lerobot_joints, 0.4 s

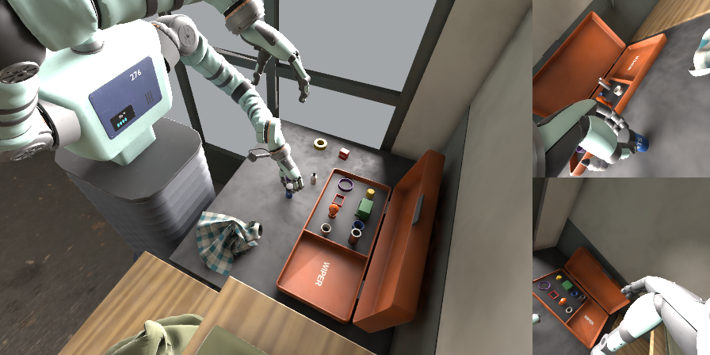R joints 139 36 -92 88 -110 93 -127, 471 57 1227, 0 0 -100, 100 0 0, 81, tips 13 -10 103, 18 89 104, 3 90 105. L joints 22 35 -32 113 44 -86 57, 457 164 793, 0 1 -100, -97 26 0, 20, tips 13 -22 104, 18 -55 105, 3 -54 105. Torso joints 252. Base. Camera 677 -357 1527, -32 55 -77, 88 47 -3
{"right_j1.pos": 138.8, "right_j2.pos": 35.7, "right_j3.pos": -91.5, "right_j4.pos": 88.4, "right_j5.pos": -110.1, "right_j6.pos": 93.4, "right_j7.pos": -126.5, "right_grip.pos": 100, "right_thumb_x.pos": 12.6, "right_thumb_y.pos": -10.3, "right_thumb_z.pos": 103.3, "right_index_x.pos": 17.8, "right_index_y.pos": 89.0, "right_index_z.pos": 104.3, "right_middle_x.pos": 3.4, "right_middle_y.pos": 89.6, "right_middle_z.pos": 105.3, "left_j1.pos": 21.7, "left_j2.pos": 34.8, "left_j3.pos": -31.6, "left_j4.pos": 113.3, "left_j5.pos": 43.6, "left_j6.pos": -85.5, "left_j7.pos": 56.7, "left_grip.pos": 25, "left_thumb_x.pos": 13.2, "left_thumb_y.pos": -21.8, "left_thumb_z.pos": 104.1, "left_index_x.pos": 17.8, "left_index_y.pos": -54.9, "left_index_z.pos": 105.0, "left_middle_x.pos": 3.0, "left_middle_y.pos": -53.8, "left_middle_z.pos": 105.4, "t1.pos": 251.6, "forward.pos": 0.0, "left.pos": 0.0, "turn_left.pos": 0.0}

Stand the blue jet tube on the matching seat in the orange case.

{"right_j1.pos": 138.8, "right_j2.pos": 35.7, "right_j3.pos": -91.5, "right_j4.pos": 88.4, "right_j5.pos": -110.1, "right_j6.pos": 93.4, "right_j7.pos": -126.5, "right_grip.pos": 100, "right_thumb_x.pos": 12.6, "right_thumb_y.pos": -10.3, "right_thumb_z.pos": 103.3, "right_index_x.pos": 17.8, "right_index_y.pos": 89.0, "right_index_z.pos": 104.3, "right_middle_x.pos": 3.4, "right_middle_y.pos": 89.6, "right_middle_z.pos": 105.3, "left_j1.pos": 23.5, "left_j2.pos": 35.5, "left_j3.pos": -29.5, "left_j4.pos": 116.6, "left_j5.pos": 48.3, "left_j6.pos": -91.1, "left_j7.pos": 59.0, "left_grip.pos": 6, "left_thumb_x.pos": 13.6, "left_thumb_y.pos": -29.2, "left_thumb_z.pos": 102.6, "left_index_x.pos": 17.7, "left_index_y.pos": -50.7, "left_index_z.pos": 104.0, "left_middle_x.pos": 3.2, "left_middle_y.pos": -49.9, "left_middle_z.pos": 104.4, "t1.pos": 251.6, "forward.pos": 0.0, "left.pos": 0.1, "turn_left.pos": 0.0}
